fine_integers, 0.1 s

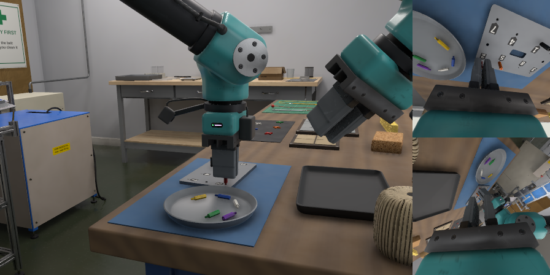R 693 -192 138, -13 67 -73, -79 38 49, 14. L 732 -8 34, 0 1 -100, 94 33 0, 5. Camera 249 -349 224, 77 60 -22, 62 -79 -2
69253,-19236,13767,-12697,24235,10338,1382,73167,-817,3371,-18128,-25607,-55,508

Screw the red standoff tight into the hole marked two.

69256,-19234,13770,-12697,24234,10338,1382,73158,-822,3377,-23391,-20922,-68,496
